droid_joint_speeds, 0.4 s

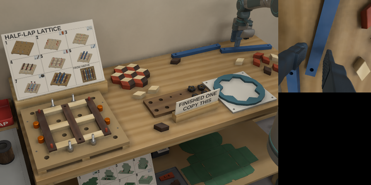R joints 12 71 47 0 61 -90, 763 -159 59, 0 0 -100, -98 21 0, 37. Torso joints 298. Base. Camera -663 1147 1077, 72 -34 -60, -41 -91 2

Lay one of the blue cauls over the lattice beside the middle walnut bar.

[-0.01, 0.03, -0.01, 0.00, -0.02, 0.01, 0.59, 0.000, 0.000, 0.000, 0.000]
